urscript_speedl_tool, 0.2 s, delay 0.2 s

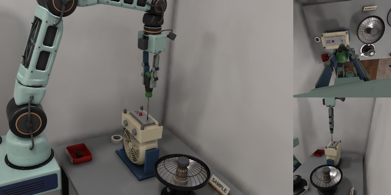R 40 441 1167, 2 100 1, 63 0 -78, 31. Base. Camera 841, 3 40 92, 100 -7 0

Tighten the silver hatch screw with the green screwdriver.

speedl(in_tool([-0.001, -0.008, 0.000, 0.01, 0.00, 2.17]), a=5)
rq_move(215)
set_base([0.000, 0.000, 0.00])
